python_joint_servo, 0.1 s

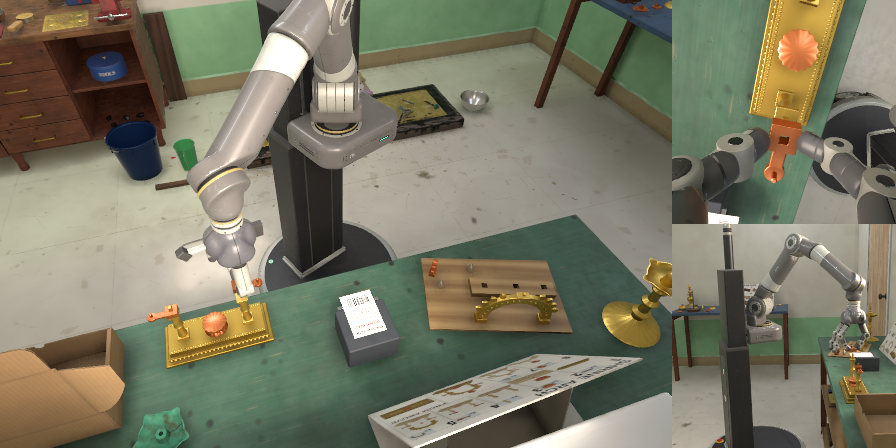R joints 41 31 -25 95 -5 65 105, 338 -508 191, -2 -5 -100, -98 22 1, 21, tips 0 -24 175, 30 95 176, 0 21 177, -30 95 176. Torso joints 726. Base. Camera 911 -705 960, -53 44 -72, 64 77 -1
arm.servo_j([0.722, 0.534, -0.436, 1.661, -0.088, 1.128, 1.835])
arm.gripper.move(0.021)
arm.move_thumb(0.000, -0.024, 0.175)
arm.move_index(0.030, 0.095, 0.176)
arm.move_middle(0.000, 0.021, 0.177)
arm.move_ring(-0.030, 0.095, 0.176)
torso.move(0.726)
base.move(0.000, 0.000, 0.000)

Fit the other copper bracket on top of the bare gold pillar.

arm.servo_j([0.721, 0.538, -0.435, 1.670, -0.078, 1.106, 1.837])
arm.gripper.move(0.007)
arm.move_thumb(0.000, -0.014, 0.172)
arm.move_middle(0.000, 0.006, 0.172)
